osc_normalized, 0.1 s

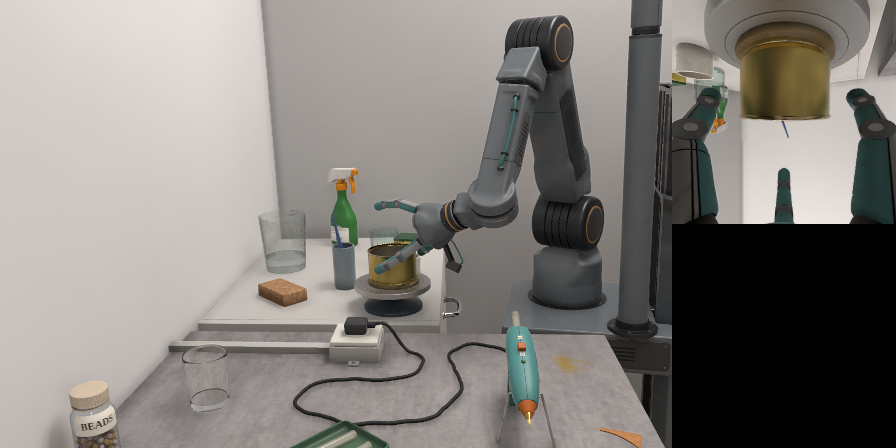R 397 182 905, 83 -36 -42, 54 71 45, 142, tips 0 -83 146, 71 42 146, -68 39 147. Camera 67 1460 1269, 33 -92 -24, -94 -32 -6

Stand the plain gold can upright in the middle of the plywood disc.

[-0.087, 0.034, 0.078, 0.000, 0.000, 0.000, -1.00, 0.000, 0.000, 0.000, 0.000, 0.000, 0.000, 0.000, 0.000, 0.000]
